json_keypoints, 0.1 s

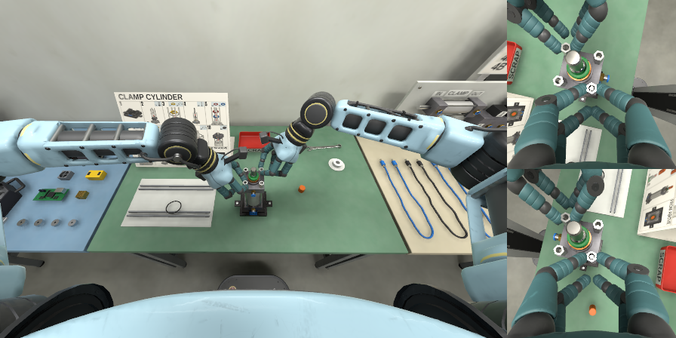R 433 -44 191, -9 45 -89, 98 20 0, 10, tips 19 -12 130, 19 13 131, -19 10 129, -19 -9 130. L 379 43 189, 9 -44 -89, -98 -20 0, 8, tips 19 12 130, 19 -12 130, -19 -6 129, -19 6 128. Base. Head 0 54. Camera 127 0 621, 58 0 -81, 0 -100 0
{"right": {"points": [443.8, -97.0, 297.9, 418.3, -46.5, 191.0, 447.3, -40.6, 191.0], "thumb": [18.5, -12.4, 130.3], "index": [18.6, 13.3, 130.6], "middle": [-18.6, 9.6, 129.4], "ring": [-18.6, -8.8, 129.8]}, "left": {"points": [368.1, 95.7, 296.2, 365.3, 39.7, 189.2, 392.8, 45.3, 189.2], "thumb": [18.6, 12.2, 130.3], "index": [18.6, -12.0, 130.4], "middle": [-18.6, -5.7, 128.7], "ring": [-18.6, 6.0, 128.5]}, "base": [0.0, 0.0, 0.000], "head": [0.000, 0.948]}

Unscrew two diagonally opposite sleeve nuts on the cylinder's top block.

{"right": {"points": [446.9, -96.5, 298.3, 424.2, -45.8, 191.5, 443.6, -41.2, 191.4], "thumb": [18.5, 2.6, 123.3], "index": [18.6, -9.7, 118.6], "middle": [-18.6, -10.4, 118.4], "ring": [-18.6, 12.2, 117.8]}, "left": {"points": [365.9, 95.4, 296.6, 368.9, 40.2, 189.6, 388.3, 44.9, 189.6], "thumb": [18.6, -3.1, 122.7], "index": [18.6, 11.1, 117.8], "middle": [-18.6, 13.2, 117.9], "ring": [-18.6, -12.7, 117.7]}, "base": [0.1, -0.1, 0.000]}
